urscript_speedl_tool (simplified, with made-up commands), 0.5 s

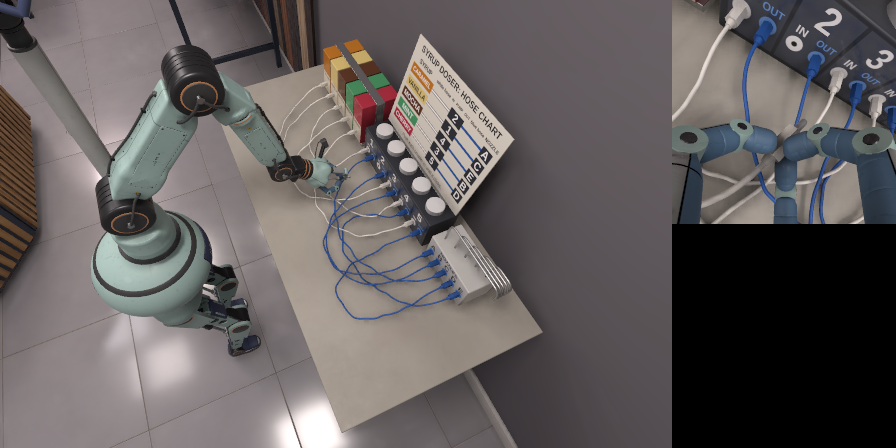R 14 994 736, 69 66 30, 41 -2 -91, 10, tips 0 -15 133, 7 4 129, -13 9 133. Base. Camera 1086, 0 87 49, 100 1 0

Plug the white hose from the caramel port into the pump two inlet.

speedl(in_tool([0.050, -0.021, 0.084, 0.66, 0.11, -0.03]), a=5)
rq_move(255)
set_thumb([0.000, 0.000, 0.000])
set_index([0.003, -0.001, 0.003])
set_middle([-0.002, -0.002, 0.000])
set_base([0.000, 0.000, 0.000])
